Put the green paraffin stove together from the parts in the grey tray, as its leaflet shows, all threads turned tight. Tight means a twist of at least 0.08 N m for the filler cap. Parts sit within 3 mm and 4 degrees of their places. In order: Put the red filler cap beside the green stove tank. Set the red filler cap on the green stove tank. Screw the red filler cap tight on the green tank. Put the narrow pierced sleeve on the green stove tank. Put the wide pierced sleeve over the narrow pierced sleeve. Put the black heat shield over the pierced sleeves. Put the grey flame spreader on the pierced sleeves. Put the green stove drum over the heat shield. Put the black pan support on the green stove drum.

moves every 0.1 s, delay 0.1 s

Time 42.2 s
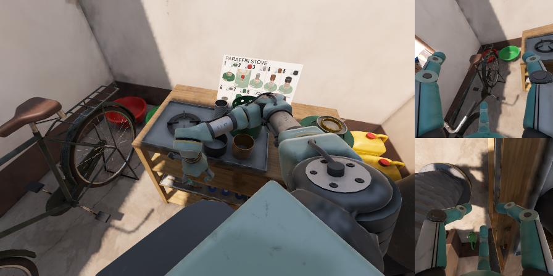C549 R488653326509599506574490567051t500467646i529517647m471517646e544587351 L369530270477535591596495526142t500582647i571459647m429459647e372549159 E462549

R484558480500494499500e464517492
R489561481500494499500e470522488
R497562484500493499500e477524486
R504563486500493499500e485528483
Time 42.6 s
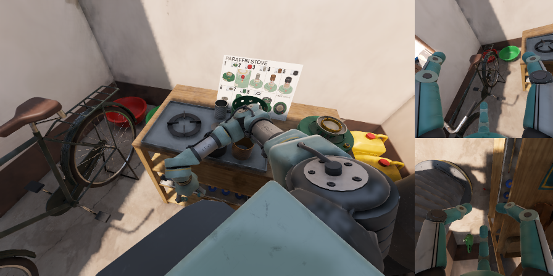C549 R481675319510599507568488572051t500467646i529517647m471517646e532595347 L369531270477534591596495526142t500582647i571459647m429459647e373549159 E462549

R512562490501493499500
R519561493501494499500
R526559496500494499500
R531557498500493499500
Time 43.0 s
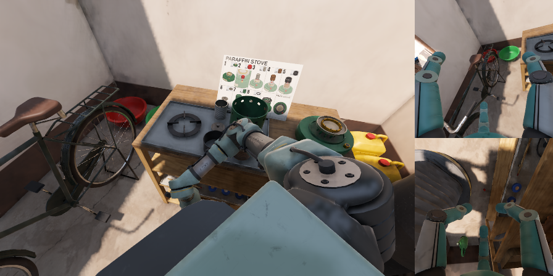C549 R486698315512599508561486578051t500467646i529517647m471517646e532606340 L369531270477535591596495526142t500582647i571459647m429459647e373549159 E462549

R536555501500493499500
R539553503501494499500
R542550505501494499500
R544548505500494498500
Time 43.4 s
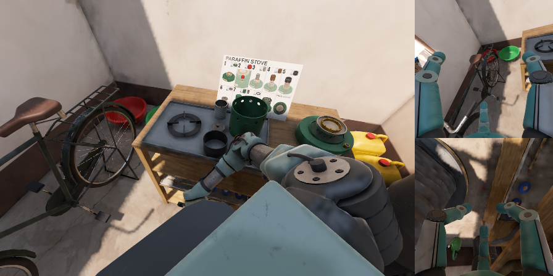C549 R498719316514599509554485582051t500467646i529517647m471517646e538615333 L369531270477534591596495526142t500582647i571459647m429459647e372549159 E462549

R546547506500494498500
R547546507500495499500
R548544508500495499500
R547542509500495499500
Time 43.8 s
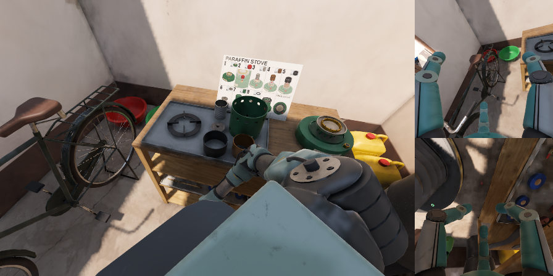C549 R515737318515598510548483586051t500467646i529517647m471517646e545622326 L369531270477535591596495526142t500582647i571459647m429459647e372549159 E462549

R544538508500495499500
R540534507500495499500
R534528506
R527522505501497499500
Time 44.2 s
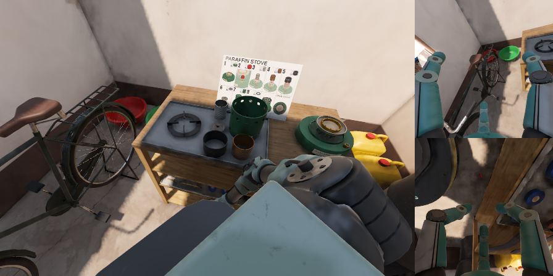C549 R532752322517598511542483589051t500467646i529517647m471517646e547628317 L368531271477535591596495526142t500582647i571459647m429459647e372549160 E462549

R516513503
hold
R502500500
hold
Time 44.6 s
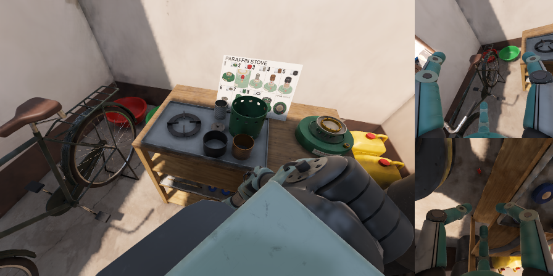C549 R536756323517598512540482590051t500467646i529517647m471517646e546631313 L368531271477535591596495526142t500582647i571459647m429459647e372549160 E462549

hold
hold
hold
R500500499
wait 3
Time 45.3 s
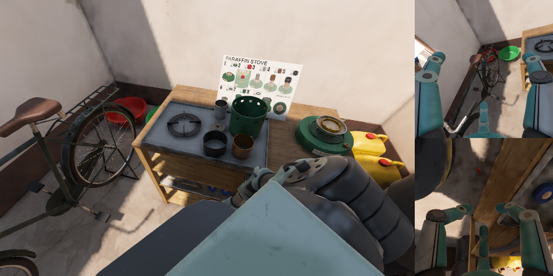C549 R536756322517598512540482590051t500467646i529517647m471517646e546631313 L368531271477535591596495526142t500582647i571459647m429459647e372549160 E462549

hold
R501501500 L502500499
R501504500e500505501 L502503499e499506502
R501508500e500509501 L502508500e499510502
R500512500e501513503 L501512500e499515503
R500515500e500516502 L501514500e499518503
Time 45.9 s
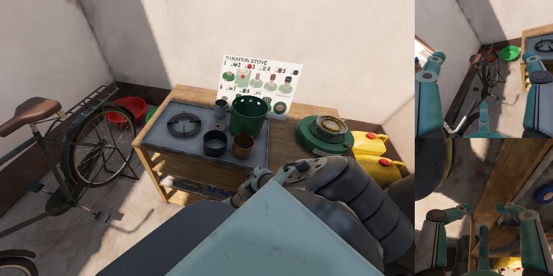C549 R536756322517598512540482590051t500467646i529517647m471517646e546632313 L368531271477535591596495526142t500582647i571459647m429459647e372550160 E462549

R500519500e500520501 L502518499e499521502
R501523500e500524500 L502522499e499524502
R501526500e499527498 L502526499e500527501
R501529500e495529495 L502528500e500527499
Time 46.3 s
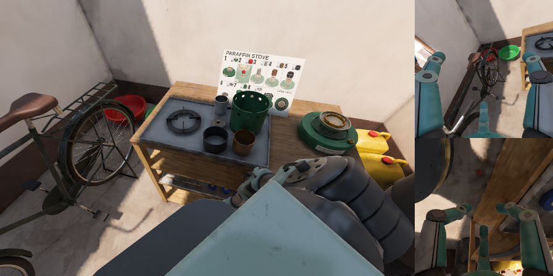C549 R536756323517598512540482590051t500467646i529517647m471517646e545632313 L368531270477535591596495526142t500582647i571459647m429459647e372550159 E462549

R500529500e494529494 L502528500e501526499
R500528499e495528495 L501527500e500526499
R500525500e499526499 L501524499e500526501
R501523500e501524502 L502523499e499526502
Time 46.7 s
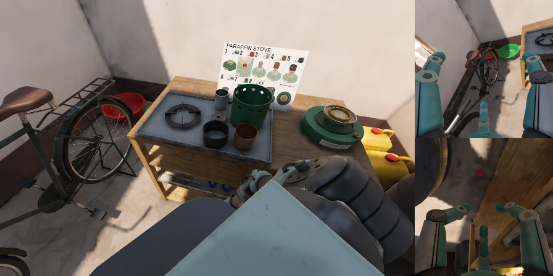C549 R536758322517598512540482590051t500467646i529517647m471517646e544633311 L368533271477534591596495526142t500582647i571459647m429459647e373551159 E462549

R501523500e501524502 L502522499e499526502
R501523500e500524501 L502523500e499526502
R500524500e499525499 L501524500e499525501
R500523500e500524500 L501523500e499525502
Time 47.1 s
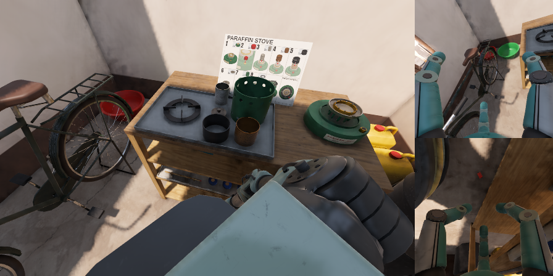C549 R536757323517598512540482590051t500467646i529517647m471517646e544633311 L368532271477534591596495526142t500582647i571459647m429459647e373551159 E462549

R500524500e499525499 L502523499e499525501
R501523500e500524501 L502522499e499525502
R501524500e499525499 L502524500e500525501
R501524500e499524500 L501523500e499524501
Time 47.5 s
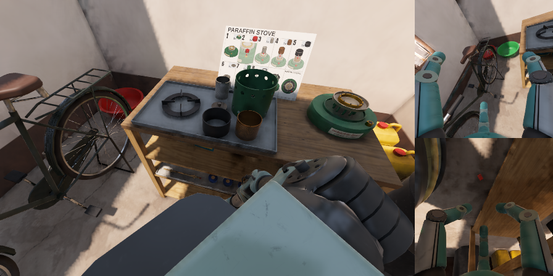C549 R536757323517598512540482590051t500467646i529517647m471517646e544632311 L368532271477534591596495526142t500582647i571459647m429459647e373549159 E462549

R500523500e500524501 L501522500e499525502
R500524499e499525500 L502523499e499525501
R501523500e500524500 L502523500e499526502
R501524500e499524500 L502523500e499525501
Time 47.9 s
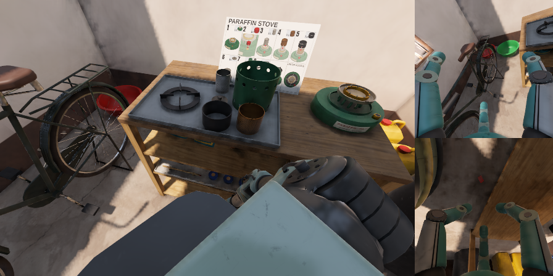C549 R536757323517598512540482590051t500467646i529517647m471517646e544633311 L368532271477535591596495526142t500582647i571459647m429459647e373551159 E462549

R501524500e499525499 L501523500e499525501
R500524500e499525500 L501524499e500525501
R500523499e501524501 L501523499e499525501
R500524500e500525500 L502523499e499525501
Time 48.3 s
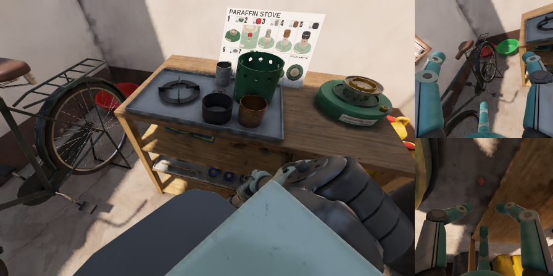C549 R536758323517598512540482590051t500467646i529517647m471517646e544633311 L368532271477534591596495526142t500582647i571459647m429459647e373551159 E462549

R501524500e501525501 L502523500e499525502
R500525500e500525500 L502524500e499526502
R500525500e500525501 L501524500e499527502
R500525500e500526501 L501525500e499527502
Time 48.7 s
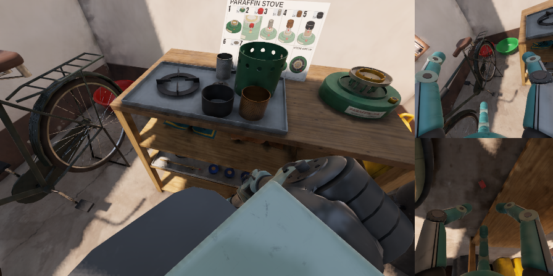C549 R536757323517598512540482590051t500467646i529517647m471517646e544633311 L368532271477534591596495526142t500582647i571459647m429459647e373550159 E462549

R500526499e499527499 L501526500e499527501
R501525500e499526499 L502525500e500527501
R500525500e499525499 L502524499e500526501
R500525500e500525500 L502524499e500526501
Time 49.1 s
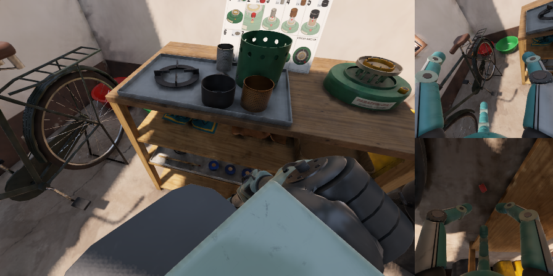C549 R536757323517598512540482590051t500467646i529517647m471517646e544633311 L368532271477534591596495526142t500582647i571459647m429459647e373551159 E462549

R500525500e500526501 L501524499e499527501
R501525499e500526500 L501525500e499527501
R501524500e500525501 L501524500e499526502
R500525500e500525500 L502524500e499526501
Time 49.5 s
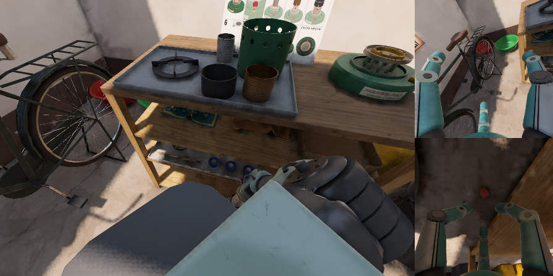C549 R536757323517598512540482590051t500467646i529517647m471517646e544633311 L368532271477535591596495526142t500582647i571459647m429459647e373551159 E462549

R500525500e500526500 L502524500e499527501
R500524500e501525501 L501524500e499526502
R501521499e503523504 L501521500e498526503
R500518500e506520508 L501517499e498525505
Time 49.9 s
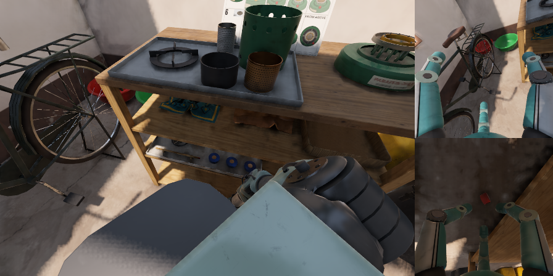C549 R536757323517598512540482590051t500467646i529517647m471517646e544632312 L368532271477535591596495526142t500582647i571459647m429459647e372549159 E462549

R500514500e504516506 L502513499e498520504
R500510500e502512502 L501509500e499513503
R500506500e499506499 L501505500e499507501
hold
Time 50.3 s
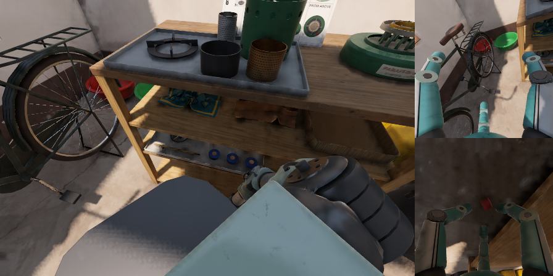C549 R536755323517598512540482590051t500467646i529517647m471517646e546631314 L368530271477534591596495526142t500582647i571459647m429459647e372549160 E462549

R500501499
hold
hold
R502500506499500501500
R503500512
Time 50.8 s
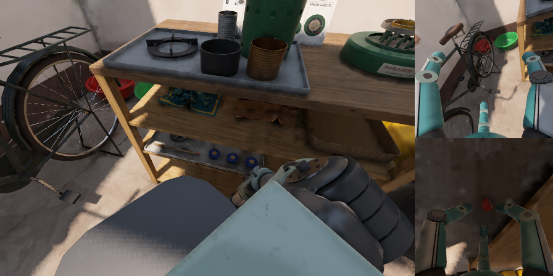C549 R536756323517598512540482590051t500467646i529517647m471517646e546631314 L368530271477534591596495526142t500582647i571459647m429459647e372549160 E462549

R504499515
R503499511
R502499507
hold
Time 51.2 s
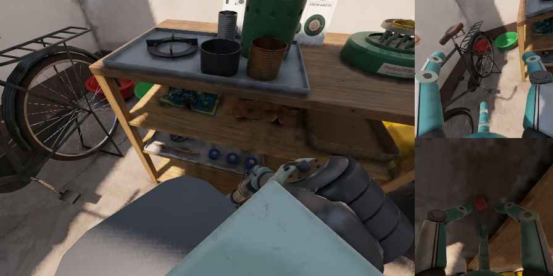C549 R537756328517598511541483590051t500467646i529517647m471517646e545630314 L368530271477535591596495526142t500582647i571459647m429459647e372549160 E462549

R500500501
hold
hold
R501499500
